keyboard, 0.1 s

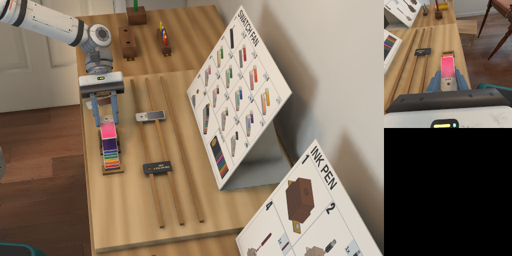R -217 923 1216, 17 62 -76, -98 2 -20, 35. Camera 1003, 0 61 79, 100 0 0

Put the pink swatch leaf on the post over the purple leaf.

> f2 x10
